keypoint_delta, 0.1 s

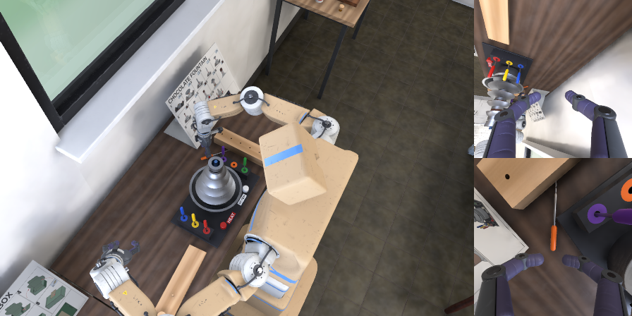R -68 1575 947, 0 100 0, 38 0 -93, 26, tips 0 -22 130, 0 21 131. L -313 1342 429, -1 77 64, -100 0 -1, 39, tips 0 28 146, 0 -28 147. Base. Camera 1647, 4 87 50, 100 -5 0

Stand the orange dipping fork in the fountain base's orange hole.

R500509501502501496499501504t500500500i500500500 L500500500505500500496500500t500500500i500500500 B500500500
